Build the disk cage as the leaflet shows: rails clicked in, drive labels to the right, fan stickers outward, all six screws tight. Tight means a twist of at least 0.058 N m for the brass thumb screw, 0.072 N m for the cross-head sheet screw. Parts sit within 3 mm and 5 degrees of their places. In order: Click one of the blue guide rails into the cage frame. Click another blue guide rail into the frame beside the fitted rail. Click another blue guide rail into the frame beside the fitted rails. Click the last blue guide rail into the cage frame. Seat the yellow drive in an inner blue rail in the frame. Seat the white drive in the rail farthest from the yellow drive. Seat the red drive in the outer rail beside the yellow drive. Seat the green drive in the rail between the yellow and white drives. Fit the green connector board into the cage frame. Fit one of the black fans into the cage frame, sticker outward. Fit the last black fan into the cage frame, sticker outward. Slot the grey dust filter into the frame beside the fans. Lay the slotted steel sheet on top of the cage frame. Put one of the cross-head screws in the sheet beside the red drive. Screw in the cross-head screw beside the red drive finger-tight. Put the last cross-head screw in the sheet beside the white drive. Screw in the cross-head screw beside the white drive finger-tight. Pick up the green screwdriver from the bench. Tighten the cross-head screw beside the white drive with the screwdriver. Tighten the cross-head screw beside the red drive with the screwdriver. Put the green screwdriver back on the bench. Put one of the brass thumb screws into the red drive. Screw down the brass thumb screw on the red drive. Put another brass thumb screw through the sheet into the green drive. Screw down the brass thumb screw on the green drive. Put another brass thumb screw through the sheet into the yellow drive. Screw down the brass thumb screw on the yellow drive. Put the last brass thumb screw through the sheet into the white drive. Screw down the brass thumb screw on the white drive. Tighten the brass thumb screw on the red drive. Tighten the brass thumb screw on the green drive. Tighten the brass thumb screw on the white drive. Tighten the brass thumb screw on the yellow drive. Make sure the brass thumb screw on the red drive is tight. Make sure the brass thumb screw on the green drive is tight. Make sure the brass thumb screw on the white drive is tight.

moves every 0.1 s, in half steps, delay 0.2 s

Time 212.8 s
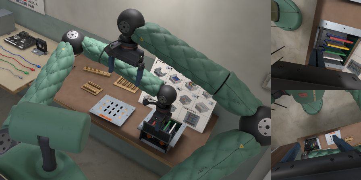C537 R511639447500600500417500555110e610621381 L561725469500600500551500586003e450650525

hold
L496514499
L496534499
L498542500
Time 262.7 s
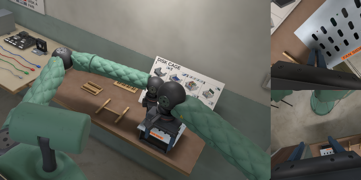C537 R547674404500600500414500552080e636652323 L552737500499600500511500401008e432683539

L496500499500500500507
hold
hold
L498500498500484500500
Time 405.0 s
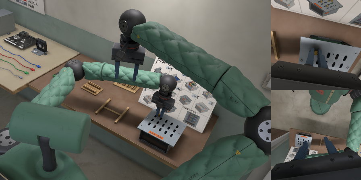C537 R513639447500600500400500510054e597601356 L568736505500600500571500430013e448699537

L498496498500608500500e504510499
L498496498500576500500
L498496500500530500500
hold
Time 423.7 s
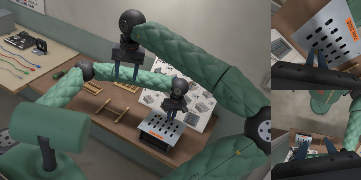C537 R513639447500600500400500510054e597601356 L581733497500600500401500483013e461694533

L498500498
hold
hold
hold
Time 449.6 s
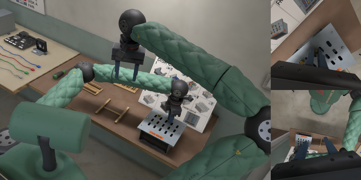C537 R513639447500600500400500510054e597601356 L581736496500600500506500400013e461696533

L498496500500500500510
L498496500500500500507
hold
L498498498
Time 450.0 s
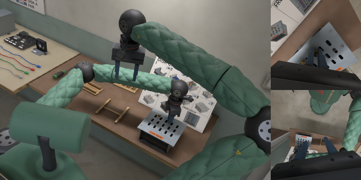C537 R513639447500600500400500510054e597601356 L581735497500600500505500400023e461696533

L498498498500494500500
L498498498500458500500
L496496499500416500500e506498497
L496496499500394500500
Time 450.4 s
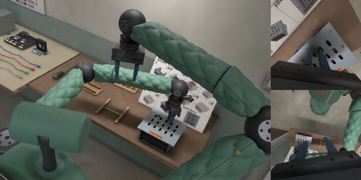C537 R513639447500600500400500510054e597601357 L581736496500600500511500401020e461696533

L498496498500392500500e502500500
L498496498500392500500
L498498498500392500500e506496497
L498500498500392500500
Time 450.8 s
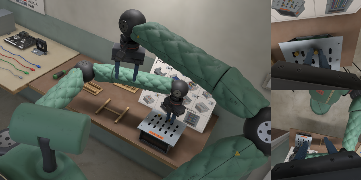C537 R513639447500600500400500510054e598600357 L581735496500600500579500438020e461694533

L498494500500392500500
L498494500500390500500e502496500
L496498501500392500500
L498496498500390500500e506492497
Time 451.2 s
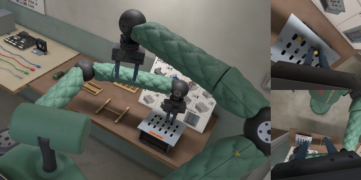C537 R513639447500600500400500510054e597601356 L581735496500600500599500516020e461693532

L498500498500392500500
L498496500500394500500
L498496500500392500500e506494497
L498496498500390500500
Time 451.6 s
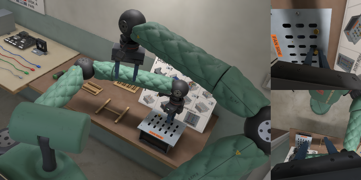C537 R513639447500600500400500510054e597601356 L581736496500600500554500584020e461691532

L498496498500390500500
L498496500500390500500e504492497
L498496500500390500500
L496496499500392500500
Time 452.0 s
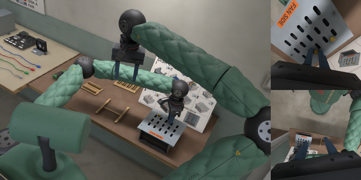C537 R513639447500600500400500510054e597601356 L581736496500600500473500596020e461687532

L496498501500390500500e500496500
L496498501500394500500
L498496500500390500500e502490498
L498498498500394500500
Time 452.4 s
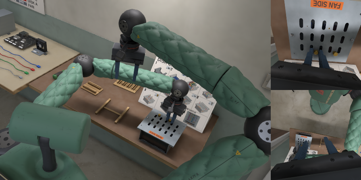C537 R513639447500600500400500510054e597601357 L581735497500600500410500545020e460685532

L498496498502390500500e500490498
L496496499502392500500
L496496501500424498500e502492498
L496498501500468498500
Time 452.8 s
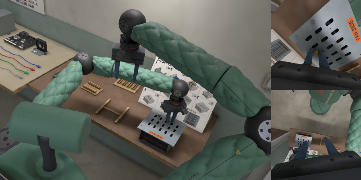C537 R513639447500600500400500510054e597601357 L581736497500600500407500464020e460681531

hold
L498496498
hold
hold
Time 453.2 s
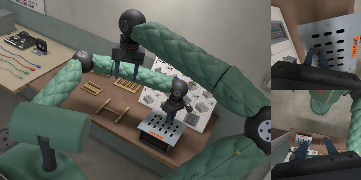C537 R513639447500600500400500510054e597601357 L581736497500600500418500443020e459680531

L498498498500500500494
hold
hold
L498496500500502500495
hold
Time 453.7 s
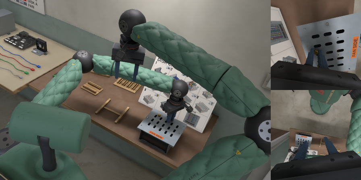C537 R513639447500600500400500510054e597601357 L581736496500600500418500443014e460680531

L496496501500500500496
L496496499500512500504
L498496498500554500500
L498496500500592500500
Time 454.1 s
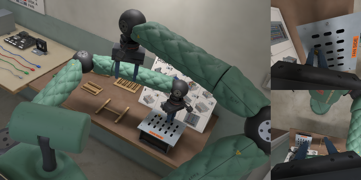C537 R513639447500600500400500510054e597601356 L581736497500600500416500446013e460680531

L498496500500608500500e508522501
L498496498500610500500
L498496498500608500500
L498496498500608500500e504520501
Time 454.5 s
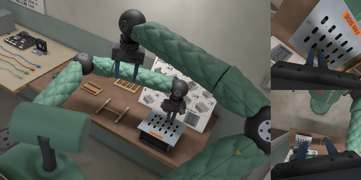C537 R513639447500600500400500510054e597601356 L581736496500600500402500520013e460684532

L498496498500608500500
L498496498500608500500
L498496498500606500500e508516499
L498496498500608500500
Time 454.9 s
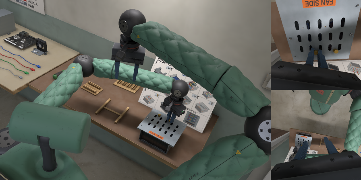C537 R513639447500600500400500510054e597601356 L581736496500600500449500586013e461688532

L498496498500606500500
L498496498500610500500e504520501
L498496498500608500500
L496496499500606500500e506514499
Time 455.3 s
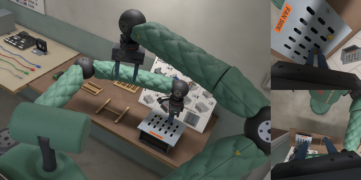C537 R513639447500600500400500510054e597601356 L581736496499600500529500596013e461690532

L496496499498608500500
L496496499498610500500e506514499
L496496499500608500500
L496496499500608498500
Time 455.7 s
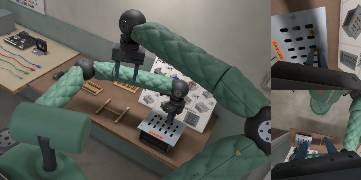C537 R513639447500600500400500510054e597601356 L581736496499600500590501543013e461692532

L496496499500608500500e506514499
L496496499500606500500
L496496499500608500500
L496496499500608500500e504514499
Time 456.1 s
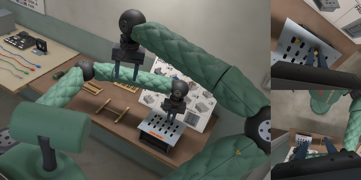C537 R513639447500600500400500510054e597601356 L581736496500600500593500463013e461694533

L496496499500608500500
L496496499500610500500e504512499
L496496501500608500500
L498496500500596500500
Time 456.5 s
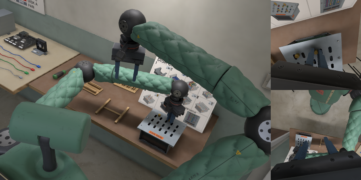C537 R513639447500600500400500510054e597601357 L581736496500600500536500407013e461696533

L498496500500554500500
L498496500500518500500
hold
hold
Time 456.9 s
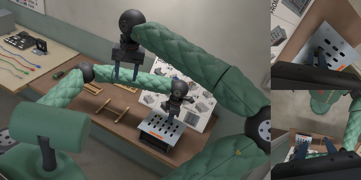C537 R513639447500600500400500510054e597601356 L581736496500600500492500400013e462697533

L496496501500500500511
hold
hold
hold
L498498498
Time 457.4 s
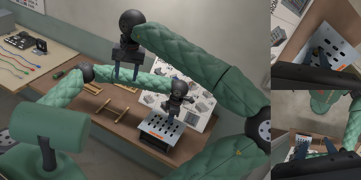C537 R513639447500600500400500510054e597601357 L581735497500600500492500400024e461697533

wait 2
L489466508e494484501
L475442522500496498500
L452456546500470498500
L430488569500444500500
